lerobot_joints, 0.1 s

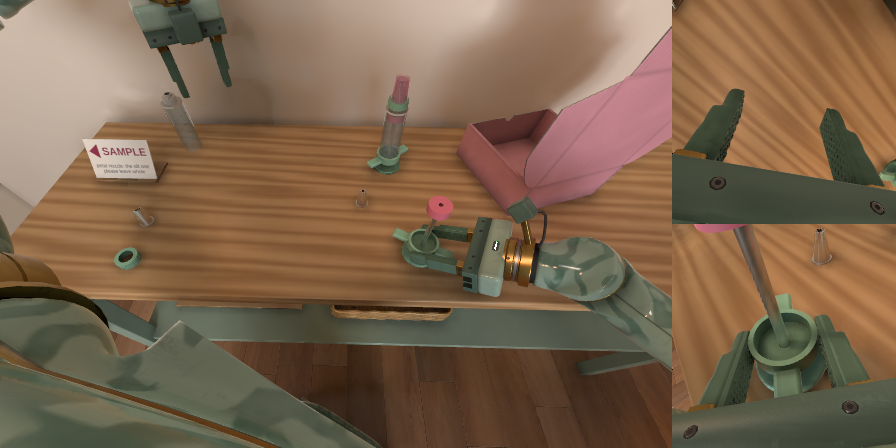R joints 65 38 -75 104 -80 39 -67, 467 24 30, 0 92 -38, 100 0 0, 49. L joints 123 72 -97 92 142 -128 -55, 490 463 183, -1 1 -100, 86 -52 -1, 63. Torso joints 232. Base. Head 29 54. Camera 177 35 435, 51 28 -81, 48 -88 0
{"right_j1.pos": 65.1, "right_j2.pos": 38.0, "right_j3.pos": -74.8, "right_j4.pos": 103.9, "right_j5.pos": -79.7, "right_j6.pos": 39.3, "right_j7.pos": -66.9, "right_grip.pos": 45, "left_j1.pos": 122.9, "left_j2.pos": 72.1, "left_j3.pos": -96.9, "left_j4.pos": 91.6, "left_j5.pos": 142.2, "left_j6.pos": -128.4, "left_j7.pos": -55.3, "left_grip.pos": 57, "t1.pos": 231.7, "forward.pos": 0.0, "left.pos": 0.0, "turn_left.pos": 0.0, "pan.pos": 28.6, "tilt.pos": 54.3}

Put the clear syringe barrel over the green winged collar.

{"right_j1.pos": 65.1, "right_j2.pos": 37.9, "right_j3.pos": -74.8, "right_j4.pos": 103.9, "right_j5.pos": -79.6, "right_j6.pos": 39.3, "right_j7.pos": -66.9, "right_grip.pos": 36, "left_j1.pos": 122.9, "left_j2.pos": 73.6, "left_j3.pos": -98.5, "left_j4.pos": 82.6, "left_j5.pos": 138.8, "left_j6.pos": -127.6, "left_j7.pos": -42.9, "left_grip.pos": 57, "t1.pos": 231.7, "forward.pos": 0.0, "left.pos": 0.0, "turn_left.pos": 0.0, "pan.pos": 28.5, "tilt.pos": 54.3}
